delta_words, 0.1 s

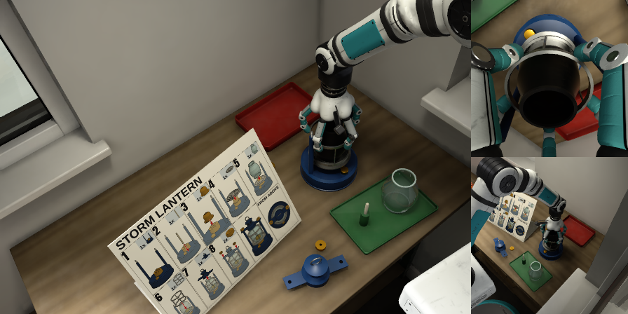R 140 904 770, 0 100 0, -61 0 80, 101, tips 0 -60 146, 55 -19 147, 34 46 147, -34 47 147, -56 -19 147. Base. Camera 1065, -9 78 61, 99 12 0

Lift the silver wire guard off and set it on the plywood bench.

R up 9 close 15t500507500i484506498m491487498r510487498l516506498
